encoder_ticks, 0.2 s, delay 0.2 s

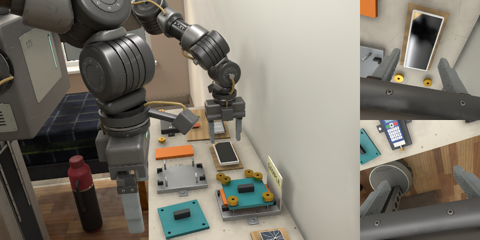R joints -21 132 11 116 -58 28 136, 414 -479 259, 0 0 -100, 0 -100 0, 110. L joints 99 -13 -130 53 -60 31 -105, 615 0 77, 0 0 -100, 100 5 0, 67. Torso joints 714. Camera 491 -902 592, -1 90 -44, 100 -3 -8
1811,3552,2172,3368,1391,2366,3599,110,3173,1897,574,2648,1369,2405,849,67,714

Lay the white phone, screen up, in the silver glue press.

1809,3552,2172,3368,1392,2365,3600,110,3145,1903,580,2636,1368,2380,833,67,715
